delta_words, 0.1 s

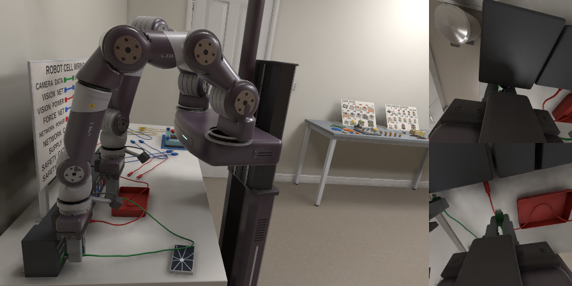R -252 414 713, 0 100 -1, -14 1 99, 15. L -275 479 543, 0 100 1, -15 -1 99, 15. Base. Camera 1322, 3 29 96, 99 -12 0

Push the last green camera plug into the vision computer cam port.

R right 0 close 14 L left 8 near 2 tipaway 0 close 14 B500500500
